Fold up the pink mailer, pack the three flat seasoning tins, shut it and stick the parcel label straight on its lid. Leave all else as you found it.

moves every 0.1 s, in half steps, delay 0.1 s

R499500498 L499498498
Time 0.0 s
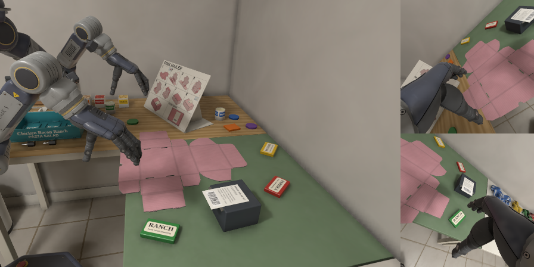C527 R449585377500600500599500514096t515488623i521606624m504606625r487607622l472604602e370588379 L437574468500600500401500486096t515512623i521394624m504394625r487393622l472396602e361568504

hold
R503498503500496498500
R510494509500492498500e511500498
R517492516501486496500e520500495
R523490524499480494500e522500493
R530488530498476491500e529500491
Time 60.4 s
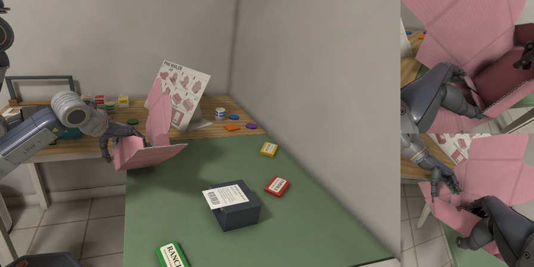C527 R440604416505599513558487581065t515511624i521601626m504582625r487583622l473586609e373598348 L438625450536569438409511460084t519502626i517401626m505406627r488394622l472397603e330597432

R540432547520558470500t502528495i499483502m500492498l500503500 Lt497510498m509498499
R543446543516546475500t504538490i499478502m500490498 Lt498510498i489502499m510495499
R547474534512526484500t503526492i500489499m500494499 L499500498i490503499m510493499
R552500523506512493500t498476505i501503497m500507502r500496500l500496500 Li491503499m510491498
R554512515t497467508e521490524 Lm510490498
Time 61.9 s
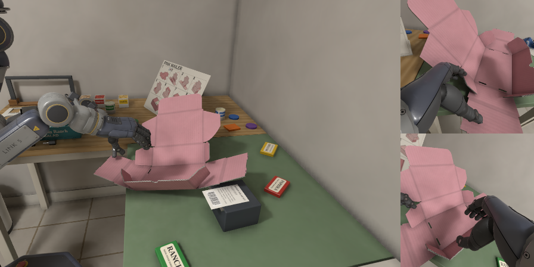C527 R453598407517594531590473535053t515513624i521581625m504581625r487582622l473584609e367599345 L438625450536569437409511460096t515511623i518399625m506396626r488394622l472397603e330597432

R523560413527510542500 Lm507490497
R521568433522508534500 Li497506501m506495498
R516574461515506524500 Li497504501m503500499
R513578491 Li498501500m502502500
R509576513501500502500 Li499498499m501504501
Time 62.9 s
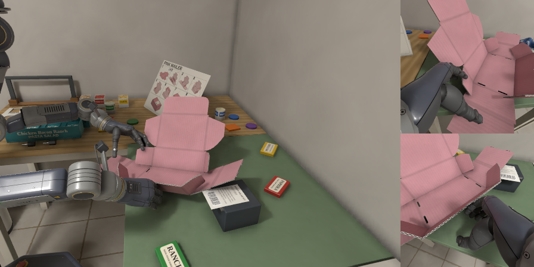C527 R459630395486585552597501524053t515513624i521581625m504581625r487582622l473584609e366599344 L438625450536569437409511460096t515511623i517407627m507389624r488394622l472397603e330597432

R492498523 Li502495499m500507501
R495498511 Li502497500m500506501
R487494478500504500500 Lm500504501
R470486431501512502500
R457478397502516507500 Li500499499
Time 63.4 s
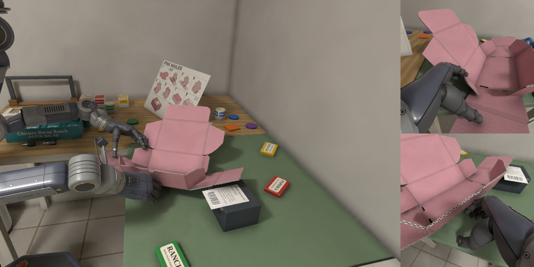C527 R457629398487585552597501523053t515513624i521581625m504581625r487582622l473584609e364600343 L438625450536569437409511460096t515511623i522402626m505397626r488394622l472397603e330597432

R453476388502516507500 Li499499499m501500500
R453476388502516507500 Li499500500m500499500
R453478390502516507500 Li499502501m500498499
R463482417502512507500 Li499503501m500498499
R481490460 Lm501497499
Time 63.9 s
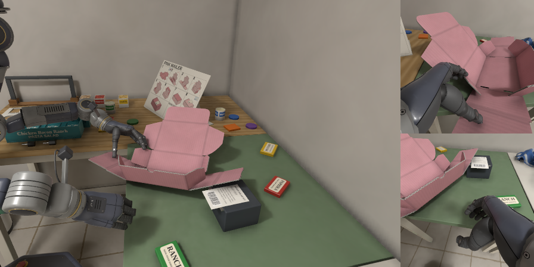C527 R445623369491583555600506507053t515513624i521581625m504581625r487582622l473584609e348599339 L438625450536569437409511460096t515511623i521402626m504398626r488394622l472397603e330597432

hold
Li499502500m501496500
R500500500
Li499502501m501496500
Li499503501
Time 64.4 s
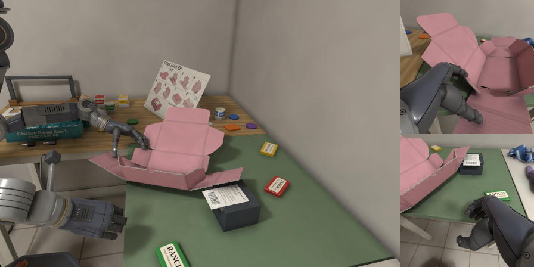C527 R443622364491582556600508505053t515513624i521581625m504581625r487582622l473584609e347599339 L438625450536569437409511460096t515511623i521404626m504396626r488394622l472397603e330597432

R497498497 Li499502500m501497499
Li499501500
Li499499500
R498500500 Li499500500
Li499500500
R498492500t500505500i500496500m500496500r500496500l500495500 Li499499500m501499500
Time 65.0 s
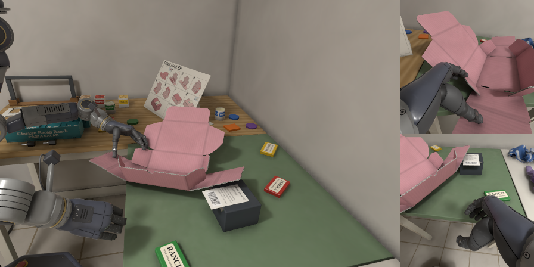C527 R443622364491582556600508505053t515513624i521581625m504581625r487582622l473584609e347599339 L438625450536569437409511460096t515511623i521404627m504394625r488394622l472397603e330597432

R501448502499498498500i500495500m500495500r500495500
R509406506498492493500t500505500i500495500m500495500r500495500l500495500 Li499500499
R525410523492472484500t500504500i500496500m500496500r500495500l500496500 Li499500499m501500500
R543436542486454474500t500508499i500496499m500498499 Li500498499
R552462550485444470500t500501500i500498500m500498500 Li500498500
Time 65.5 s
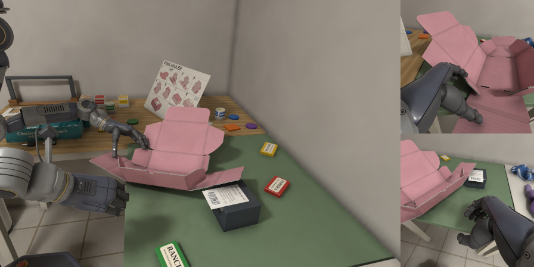C527 R447606367491586551598499519040t515519624i521574625m504574625r487575622l472576609e356600341 L438625450536569437409511460096t515511623i520403626m504393625r488394622l472397603e330597432

R552476550485440468500t500507499i500496500m500497500 Li500499500m501501500
R552484550483440467500t501517496i500491499m500494499 Li500502500
R552486550483442467500t500498500i500501500m500501500
R550486549483442467500 Li500503501
R550486549486442466500t499489502m500503501 Li499504501
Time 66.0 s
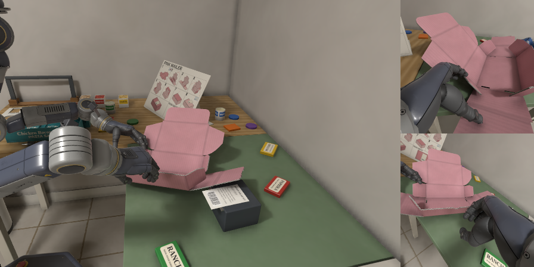C527 R462601380495595532569480569028t515528623i521570625m504572625r487574622l472576609e380597346 L438625450536569437409511460096t515511623i521402626m504395625r488394622l472397603e330597432

R550488549486442466500e574466518 Li499504501
R550494549485444468500 Li499502500
R541514543488456474500 Li499500500m501499500
R529534534492472484500
R515544524498488491500
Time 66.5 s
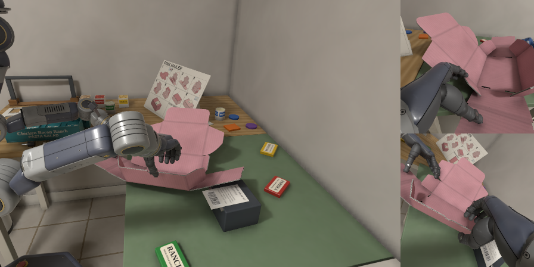C527 R476602393508598520523479595038t515520624i521573625m504573626r487574622l472576609e399588350 L438625450536569437409511460096t515511623i520404626m504395625r488394622l472397603e330597432

R508546516 Li500501500
R505548514 Lm501498500
R505544512 Li500502501
R502526507 Li500503501
Li500501500
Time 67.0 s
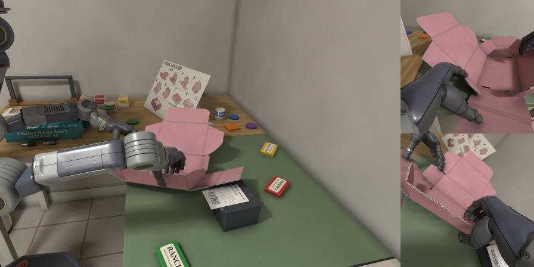C527 R478614397509598520519478596038t515520624i521573625m504573626r487574622l472576609e399588350 L438625450536569437409511460096t515511623i521404627m504395625r488394622l472397603e330597432

Li500499499
Li499498499
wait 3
Li499500500
Li499501500
Lm502500500
R498500500
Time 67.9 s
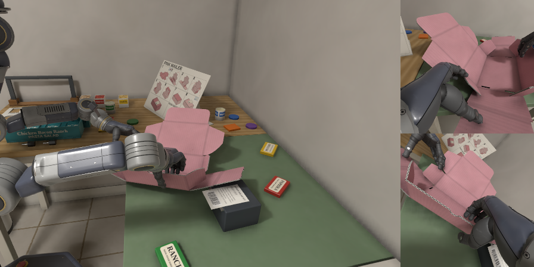C527 R478614397510597520519478596038t515520624i521573625m504573626r487574622l472576609e399588350 L438625450536569437409511460096t515511623i521404626m504394625r488394622l472397603e330597432

Li499501501
Li499502501
R498498500
hold
Li499500500
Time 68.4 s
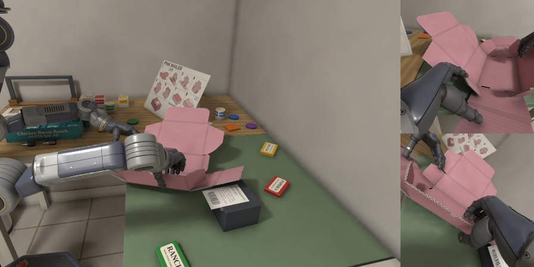C527 R478614397510597520519478596038t515520624i521573625m504573626r487574622l472576609e399588350 L438625450536569437409511460096t515511623i520405627m504395625r488394622l472397603e330597432

Rt500505500i500496500m500495499r500494500l500495500 Li500499500
Rm500495499
Ri500496500m500495500r500494500l500495500 Li500498499
Rt500503500i500496500m500496500r500494500l500495500
Rt500503500i500496500m500496500r500494500l500495500 Li499497499
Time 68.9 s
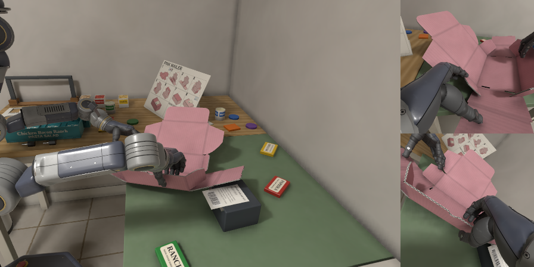C527 R478614397510597520519478596028t515525624i521569625m504568625r487567622l472570609e399588350 L438625450536569437409511460096t515511623i521405627m504395625r488394622l472397603e330597432

Rt500503500i500496500m500495500r500494499l500495500 Li499499500m501500500
Rt500504500i500496500m500496500r500494499l500495500
Rt500504500i500496500m500496500r500494500l500495500 Li499499500
Rt500504500i500496500m500496500l500495500
Rt500504500i500496500m500496500r500495500l500495500
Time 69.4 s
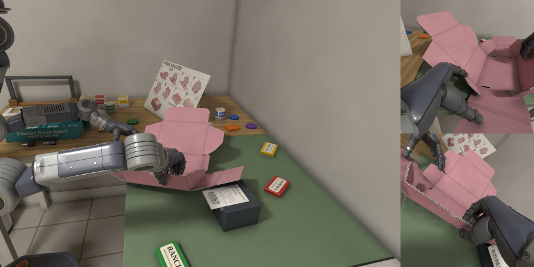C527 R478614397510597520519478596016t515531624i521562625m504561625r487557622l472562609e399588350 L438625450536569437409511460096t515511623i520403626m504394625r488394622l472397603e330597432

Rt500504500i500496500m500496500r500494500l500495500 Li500497499
Rt500504500i500496500m500495500l500495500 Li500496499
Rt500504500i500496500m500495500r500498500l500495500 Lm500500499
Rt500504500i500495500m500495500 Li500497499
Rt500499500i500495500m500496500 Li500499499
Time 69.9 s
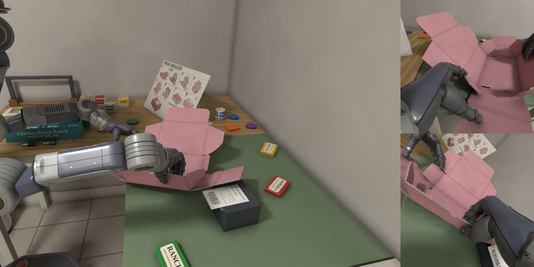C527 R478614397510597520519478596003t515536624i521555625m504553625r487551622l472553609e399588350 L438625450536569437409511460096t515511623i521398625m504394625r488394622l472397603e330597432

Rt500501500m500499500r500499500
Rt501511496i500496498m500498498r500497500l501498500 Li500499500m500500501
Rt502522492i499492496m500496498 Li500498500
Rt503528488i499488494m500494497r501495498
hold
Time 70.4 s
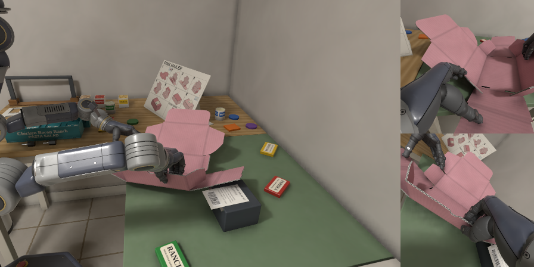C527 R478614397510597520519478596000t515539624i521552625m504552625r487551623l473551609e399588350 L438625450536569437409511460096t515511623i521395625m504394625r488394622l472397603e330597432

Ri499487494m501492496r501493497l500499500 Lm500501500
hold
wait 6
R498500500
hold
hold
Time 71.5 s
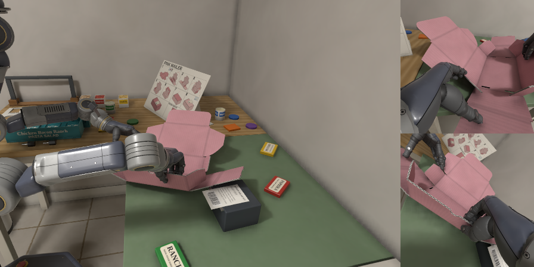C527 R478614397510597520519478596000t515539624i521552625m504551625r486550622l473550609e399588350 L438625450536569437409511460096t515511623i521395625m504395625r488394622l472397603e330597432

hold
L498486500
L498462500
L496444501502502499500
L493436502504502499500
L478438513515508499500
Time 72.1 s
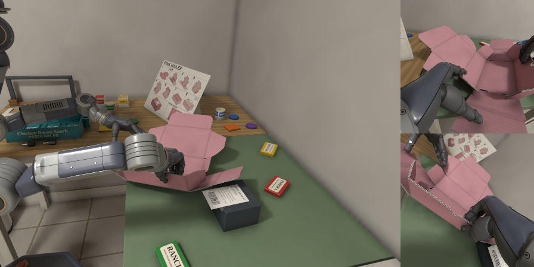C527 R478614398510597520519478596000t515539624i521552625m504551625r486550622l473550609e399588350 L438618450536569438409512461096t515511623i521395625m504395625r488394622l472397603e330597432

L453444532532516497500
Rt502526488r502493496 L436450544546522497500
L427458548554524497500
R494498509499502498500 L422464551556526497500
R484494523497504495500 L422466551556526497500
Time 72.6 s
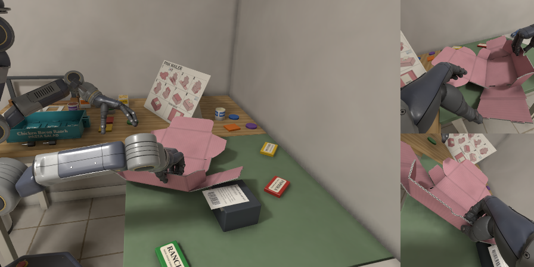C527 R478614398510597520519478596000t515539624i521552625m504551625r487549622l473550609e398588351 L423603461529588462405525483096t515511623i521395625m504395625r488394622l472397603e331597431

R477492536497504495500 L439474539544520498500
R474490541497506495500 L469490519521510499500
R474492541497506495500
R476492539497506495500
R476492539497504495500
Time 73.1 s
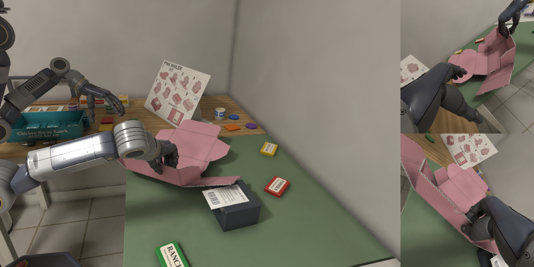C527 R473613406514597517522480595000t516540624i521553625m504551625r487547621l473550609e393591352 L413599469527595482404528501096t515511623i521395625m504395625r488394622l472397603e332597430

R476492539497504495500
R480494530499504496500
R488496514 L498498500
hold
Rt501525489i499485493m500494497r501497499
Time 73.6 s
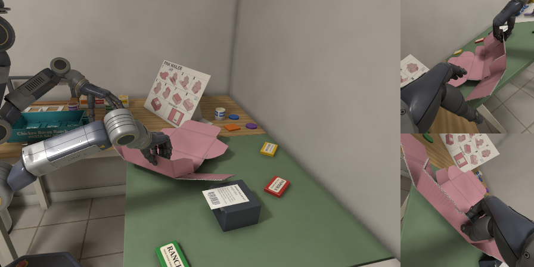C527 R468611415518597515525481595000t516540624i521553625m504550625r487547621l473550609e389592354 L413599469527595482404528501096t515511623i521395625m504395625r488394622l472397603e332597430

hold
hold
hold
L496498499
hold
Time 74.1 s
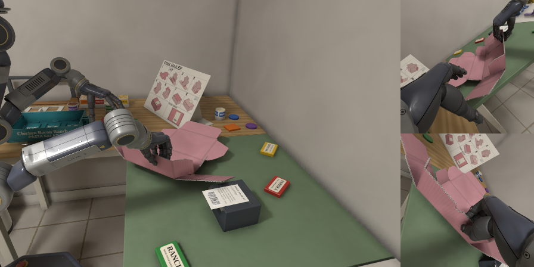C527 R468611415518597515525481595000t516540624i521554625m503550625r488547621l473550609e389592354 L413599469527595482404528501096t515511623i521395625m504395625r488394622l472397603e332597430

hold
hold
R481500510t499524489 L498488500
R464502520500502500500 L498476500
R455504522 L498470500
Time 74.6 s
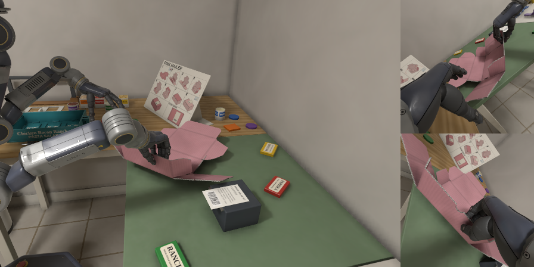C527 R466611416518597515525481595000t516540624i521554625m503550625r488546621l473550609e389593354 L413598469527595482404528501096t515511623i521395625m504395625r488394622l472397603e333597430

R454504520500504498500 L498472500
R453506513502506499500 L498482500
R453506507505510497500
R452508501505514495500 L499498498
R449510498505516495500
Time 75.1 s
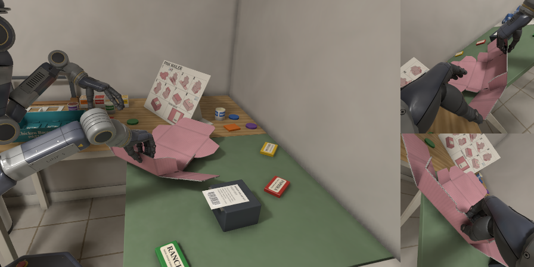C527 R454613420520597516531478592000t516540624i521554625m503550625r488546621l473550609e378597351 L413593469527595482404528501096t515511623i521395625m504395625r488394622l472397603e336598434

R450510496507516496500
R451510496507516496500
R451512496505518495500
R454512495506518493500i498483493r500499499
R456514493506520491500
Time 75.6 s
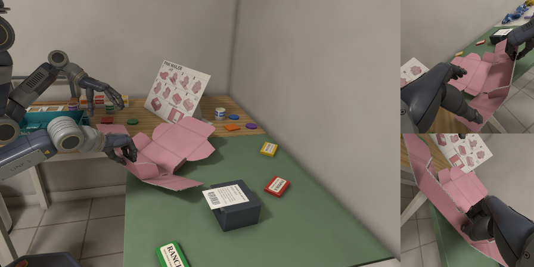C527 R441616419527594518545471584000t516540624i521554625m503550625r488546621l473550609e362600342 L413593469527595482404528501096t515511623i521395625m504395625r488394622l472397603e336598434

R461514490506522491500
R464512489506522491500
R466514489506522491500
R467514490506522491500t499523489i503483492m502493496r501497499
R470514489506524491500
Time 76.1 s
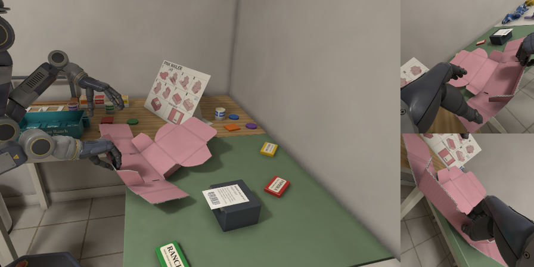C527 R432620417538591517558462572000t515540624i517553625m503551625r487547621l473550609e350598331 L413593469527595482404528501096t515511623i521395625m504395625r488394622l472397603e336598434

R475514486504524491500
R477516484504522491500t498524489i498485493m500494496r501498499
R480516481505522489500
R484514480505524489500
R487516478505524489500
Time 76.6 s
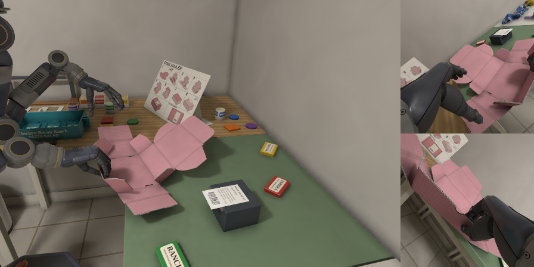C527 R426624413549586512568453556000t516540624i520553625m504551625r488548622l473550609e342596325 L413593469527595482404528501096t515511623i521395625m504395625r488394622l472397603e336598434

R487516476503522488500
R488518474503522488500t498524489r501495497
R490516475503520486500
R494510484502512490500
Rr500497498
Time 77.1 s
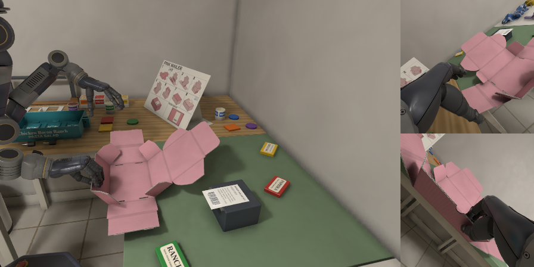C527 R423629406560580505572444541000t516540624i520553625m504551624r488547621l473550609e339594322 L413593469527595482404528501096t515511623i521395625m504395625r488394622l472397603e336598434

hold
hold
L527512474509528504500t500488501i500510501m500508500r500508500l500507504
L556526450518554511500t500485501i500513501m500512500r500511500l500510505
L568530440520564511500t500487500i500512500m500512500r500511500l500510505
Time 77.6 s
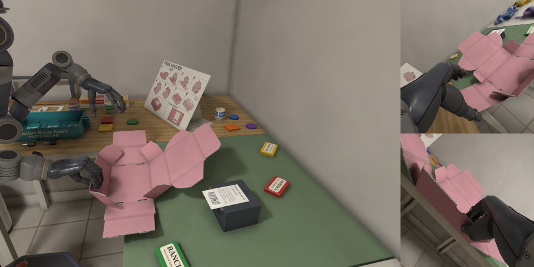C527 R423629406561579505572443540000t516540624i520553625m504551624r487547621l473550609e339594322 L416595465522596483404525516088t515504625i521403626m504400625r488399622l473402606e338599436

L569530439520564511500t500489500i500510500m500512500r500511500l500511502
L567530438520562511500t500487500i500511500m500512500r500511500l500510501
L563530437520562509500t500486500i500511500m500512500r500511500l500512500
Rr501498499 L560542441519562507500t500489500i500511500m500512500r500511500l500512500
L553558445517560506500t500491500i500512500m500512500r500512500l500512500e556486532
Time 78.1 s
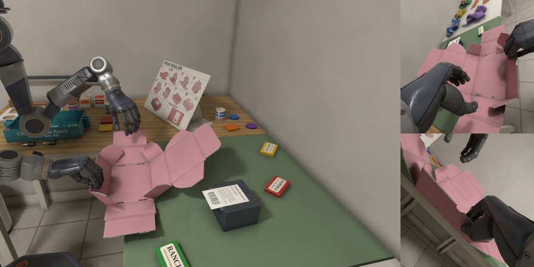C527 R423629406560580505572443540000t516540624i520553625m504551624r487547621l473550609e339594322 L434604449504600494430507571048t515483624i521421626m504420625r488417622l473421609e356599451

L532582461510550502500t500491500i500511500m500512500r500512500l500505500
L512602478505538497500t500498500m500505500r500506500l500504500
L501604488501530494500t500497500m500504500r500506500l500502500
L498592491501522494500t500498499i500503499
L497568495501512496500t501490498i500505499m500503499
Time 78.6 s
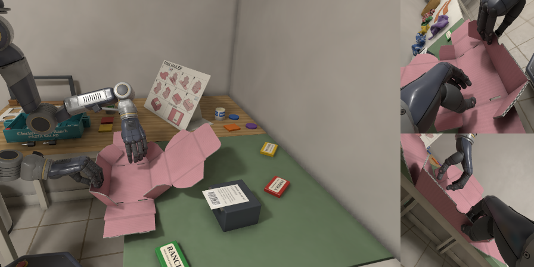C527 R423629406561579505572443540000t516540624i520553625m504551624r488548621l473550609e339594322 L441629441502600501463500593027t515475625i521434626m504433626r488432622l472431609e362597454

Rt497524489r500499499 L499544498t500498500i501500500m500501500
L500520500i500498500
Lt499503501i500496501m500499500
Lt499504501i500495501
Lt499505501
Rt497518493i500488495m500495498r500499500 Lt498506501i500494501
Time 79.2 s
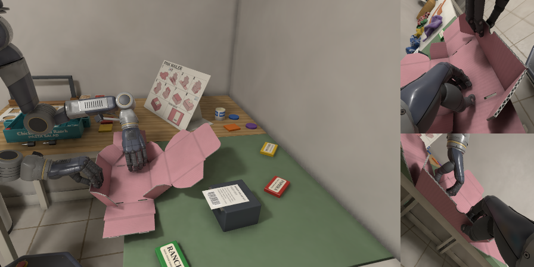C527 R423629406561579505572443540000t516540624i521554625m504551625r488548621l473550609e339594322 L441636441504600501466500594019t516469623i521437624m504434625r488433622l472431609e361598453

Rt499506498i500496498m500498499r500499500 L498512501t498507502i500494502
R498498500t500499500i500501500m500501500r500501500l500501500 Li500493502
Rt500498500i499502500m500502500r500502500l500503500 Lt498508502
Rt499497500i500503500m500503500r500504500l500504500 Lt497509502i500492502
Rt499496500i500504500m500504500r500505500l500505500 Li500492502
Rt499489500i500511500m500513500r500516501l500514500 Lt497510502i500491502
Rt500481500i500518500m500521500r500524501l499521500 Lt497511502
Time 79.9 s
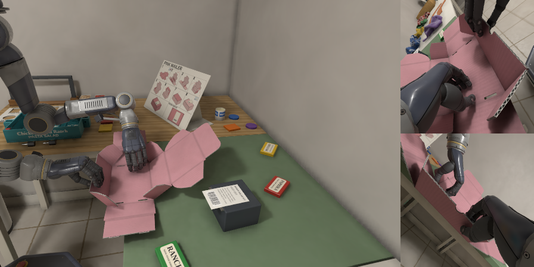C527 R423628406561579505572443540005t515536624i520558625m504555625r488552621l473554609e339594322 L441635441504600501466500594020t516469624i521436625m504434625r488433622l472431609e361598453

Rt500476500i500522500m500523500r500527500l499525501 Li500491502
Rt500474500i501526500m500522501r500526500l498526499 Lt497512501
Rt500475500i501526500m500525501r500519500l500522496 Lt496512501i500491501
Rt500481499i501520499m500525500r500520500l502514495 Lt497511501i501491501
Rt500487498i500510499l502510495
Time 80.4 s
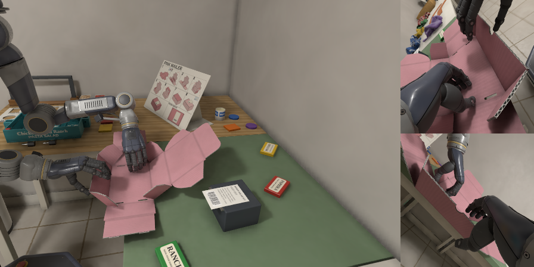C527 R423628406561579505572443540075t515501625i521594626m504589626r487590622l471592608e339594322 L441635441504600501467501594026t514474624i521434625m504434625r488433622l472431609e361598453

Ri500505499r500509499l500508496 Lt499504501i500496501r500502500l500503500
Rt500496499r500505499 Lt501496499i500502500m500501500r500505500l500505500
Rl499505497 Lt501493499i500503500
Li500504499
hold
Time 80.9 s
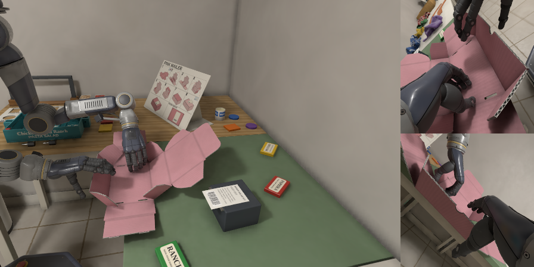C527 R423628406561579505572443540096t515488623i521605624m504606625r487606621l472603603e339594322 L441635441504600501466501594025t515474624i521433625m504434625r488437622l472435609e361598453

hold
Lt501494499
Lt501495499
Lt500497500i500499501
R500498500 Lt500498500
Lt500499500i500498501m500499500
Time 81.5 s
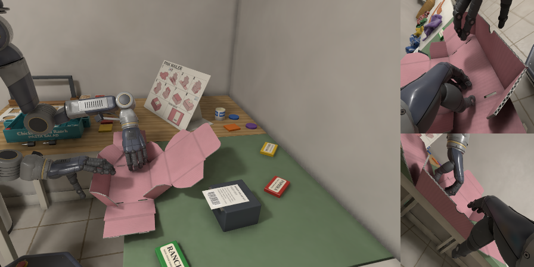C527 R423628406561579504572443540096t515487623i521605624m504606625r487607621l473602604e339594322 L441635441504600502466500594021t515471624i521437625m504435625r488438622l472436609e361598454

R503500503501500502500 Lt500499500
R512512517506496518500 Lt501500500
R521524534513492532500 Lt500501500
R525530541516492537500 Li500496500
R523532541514492536500
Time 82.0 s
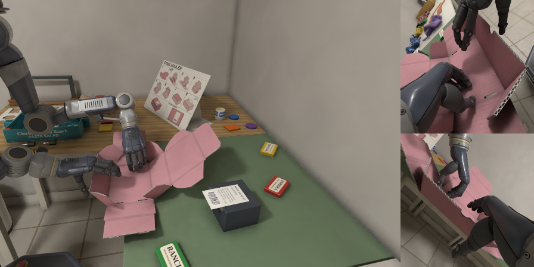C527 R425632411547588512579453540096t515487623i521605624m504606625r487607621l473602604e341596325 L441636441504600501466500594022t515472624i521437625m504434625r488438622l472436609e361598453

R516530529510494527500 Lt500499500i500497501
R507532514504496517500 Lt500495500i500500501m500501500
R501534504502498511500 Lt500494499i500501500
R500532500498500508500
R500520500
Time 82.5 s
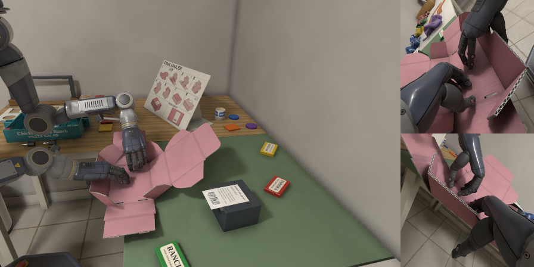C527 R428641417529594518585466541096t515487623i521605624m504607625r487607621l472602603e348598331 L441636441504600502466500594022t515472624i521436625m504434625r488438622l472436609e361598453

hold
Lt501496500
Rm500496501 Lt501497500i500500501
L499506498i500499501
Rm501495502 L500474500497498503500t500499500m500499500
R499512498 L501434502497492505500i500498500
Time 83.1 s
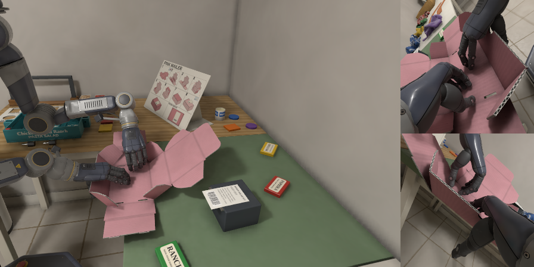C527 R428642417530594518585466541096t515487623i521606624m504609624r487607621l472602603e348598331 L441635441504600502466500594022t515472624i521436625m504435625r488438622l472436609e361598453

Rm501494502 L500408508495478503500t500502500i500498500r500495500l500495500
L493406513492466500500
L490428514492466498500
Rm500493502 L494466509496480499500
hold
